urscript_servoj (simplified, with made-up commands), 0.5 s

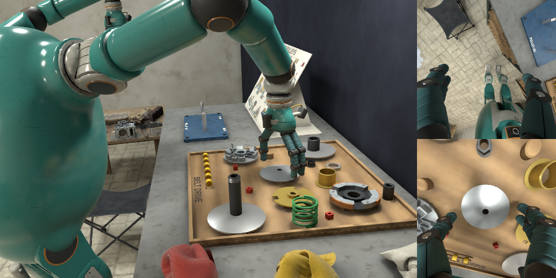R joints 68 119 -86 113 -77 57 -56, 282 -545 47, 0 -1 -100, -46 -89 1, 109, tips 0 -64 146, 12 62 147, -12 62 147. L joints 106 55 -61 87 -77 108 -30, 488 149 284, 0 0 -100, 0 -100 0, 126, tips 0 75 145, 12 -74 147, -12 -74 147. Torso joints 469. Base. Camera -552 -873 441, 79 51 -34, 52 -85 -7
right: servoj([1.1835, 2.0807, -1.5095, 1.9747, -1.3411, 0.9998, -0.9791])
right: rq_move(35)
right: set_thumb([0.000, -0.064, 0.146])
right: set_index([0.012, 0.062, 0.147])
right: set_middle([-0.012, 0.062, 0.147])
left: servoj([1.8585, 0.9535, -1.0573, 1.5230, -1.3418, 1.8918, -0.5291])
left: rq_move(0)
left: set_thumb([0.000, 0.075, 0.145])
left: set_index([0.012, -0.074, 0.147])
left: set_middle([-0.012, -0.074, 0.147])
set_torso([0.469])
set_base([0.000, 0.000, 0.0000])

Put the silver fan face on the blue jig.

right: servoj([1.1501, 2.0427, -1.5371, 1.9626, -1.3624, 0.9269, -0.9679])
right: rq_move(34)
right: set_index([0.012, 0.063, 0.147])
right: set_middle([-0.012, 0.063, 0.147])
